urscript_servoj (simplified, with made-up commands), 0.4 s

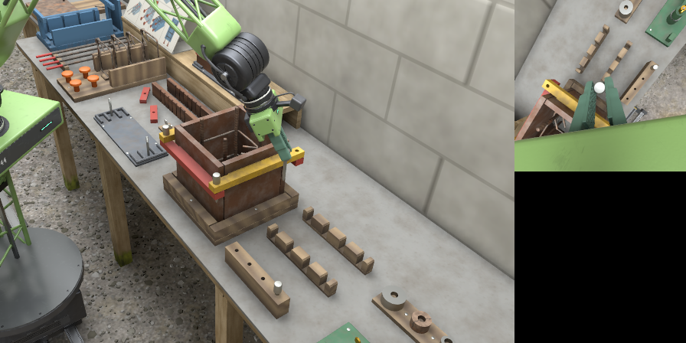R joints 6 35 93 17 27 -31, 985 -62 285, 45 9 -89, 20 -98 0, 16. Torso joints 623. Base. Camera 1168 -974 950, -21 77 -61, 95 30 5
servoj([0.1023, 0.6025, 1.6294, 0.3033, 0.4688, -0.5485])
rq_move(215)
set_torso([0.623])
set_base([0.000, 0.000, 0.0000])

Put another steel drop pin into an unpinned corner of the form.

servoj([-0.0314, 0.5924, 1.6501, 0.0455, 0.4236, -0.0790])
rq_move(254)
set_base([0.000, 0.000, 0.0003])
